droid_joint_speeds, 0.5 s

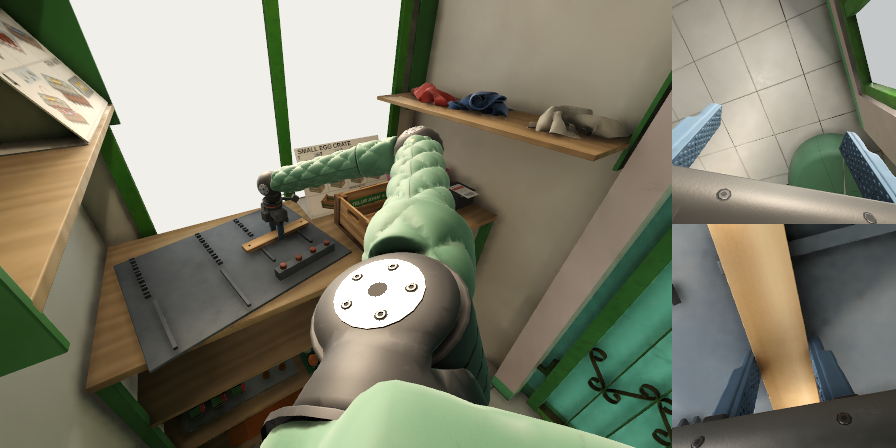R joints 67 91 -89 90 90 -68 -61, 563 -833 28, 0 0 -100, -87 50 0, 43. L joints -16 77 -3 137 58 -91 61, 457 466 51, 6 17 -98, 25 -96 -15, 110. Torso joints 702. Base. Head -72 34. Camera 84 -86 660, 26 -79 -56, -95 -31 0

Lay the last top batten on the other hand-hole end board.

[0.10, 0.15, 0.22, 0.15, 0.02, -0.31, 0.15, 0.70, -0.01, 0.00, 0.00, 0.00, 0.00, 0.00, 0.00, 0.00, 0.000, 0.000, 0.000, 0.000, 0.00, 0.00]
